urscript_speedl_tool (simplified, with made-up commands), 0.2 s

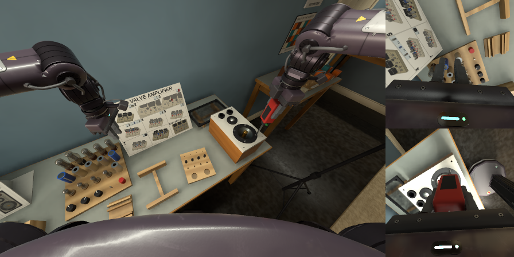R 319 368 374, -1 100 -1, 10 -1 -100, 42. L -302 417 296, 0 100 0, 0 0 -100, 18. Base. Head 0 52. Camera 1507, 0 79 61, 100 0 0

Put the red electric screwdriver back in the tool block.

right: speedl(in_tool([-0.003, 0.003, -0.024, 0.00, -0.01, -0.03]), a=5)
right: rq_move(181)
left: speedl(in_tool([0.001, 0.002, -0.001, 0.00, 0.00, 0.00]), a=5)
left: rq_move(213)
set_base([0.000, 0.000, 0.00])
set_head([0.00, 0.00])
